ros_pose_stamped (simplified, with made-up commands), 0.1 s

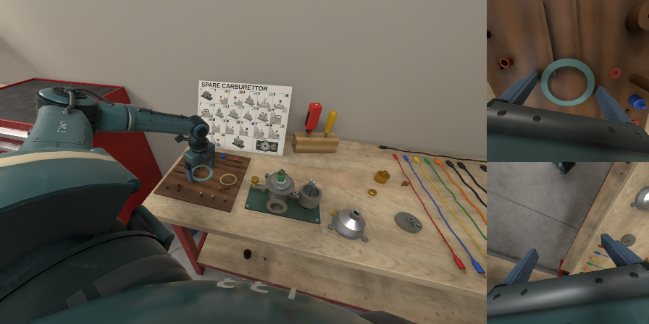R 362 -318 1101, -1 0 -100, 50 87 0, 110. L 404 505 824, -3 10 -99, 100 3 -3, 102. Base. Head 38 42. Camera 96 52 1334, 59 46 -66, 61 -79 0
right_pose: {position: {x: 0.3618, y: -0.3183, z: 1.1005}, orientation: {x: -0.257, y: -0.966, z: 0.001, w: 0.003}}
right_gripper: {position: 0.1100}
left_pose: {position: {x: 0.4036, y: 0.5053, z: 0.8235}, orientation: {x: -0.698, y: -0.715, z: -0.027, w: 0.046}}
left_gripper: {position: 0.1024}
base: {forward: 0.0000, left: 0.0000, turn_left: 0.000}
head: {pan: 0.661, tilt: 0.725}

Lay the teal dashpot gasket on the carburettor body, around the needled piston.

right_pose: {position: {x: 0.3618, y: -0.3184, z: 1.1009}, orientation: {x: -0.257, y: -0.966, z: 0.001, w: 0.003}}
left_pose: {position: {x: 0.4034, y: 0.5052, z: 0.8236}, orientation: {x: -0.698, y: -0.714, z: -0.028, w: 0.046}}
left_gripper: {position: 0.0994}
base: {forward: -0.0001, left: -0.0002, turn_left: 0.000}
